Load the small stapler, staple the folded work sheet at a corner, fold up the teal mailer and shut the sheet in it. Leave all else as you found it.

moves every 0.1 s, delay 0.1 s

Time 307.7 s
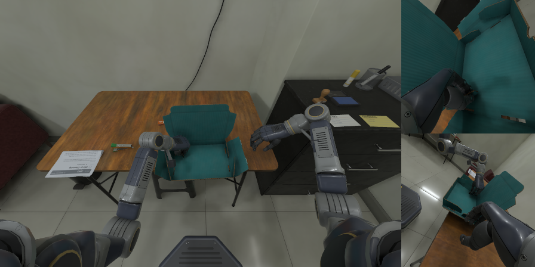C548 R568631343482598501402482504034t515522624i521571626m504571626r487572622l473574609e597611275 L480653353490598517416501446000t515461624i522449626m504449624r488448621l472451609e443630264 E500548

R495525499
R496524499
R496522499
R497513500
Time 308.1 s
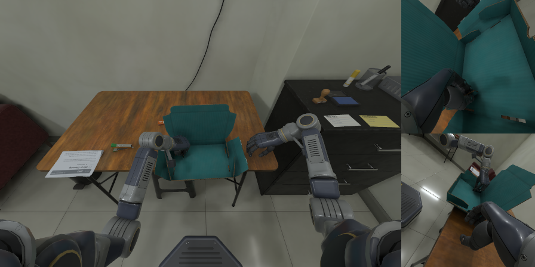C548 R567644343482598501402482504034t515522624i521571626m504571626r487572622l473574609e594615273 L480653353490598517416501446000t515461624i522449626m504449624r488449621l472451609e443630264 E500548

hold
hold
R499499499
R498499499
R490496499
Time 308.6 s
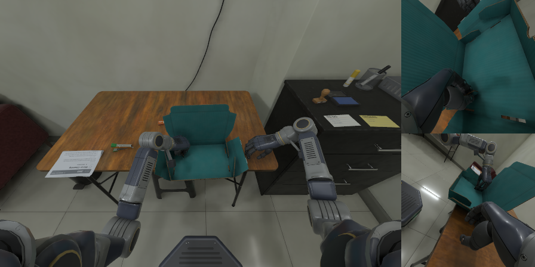C548 R566646343482598501402482504034t515522624i521571626m504571626r487572622l473574609e593616272 L480653353490598517416501446000t515461624i522449626m504449624r488449621l472451609e443630264 E500548

R480492499
R477489498
R477488498m500501499
R478487498
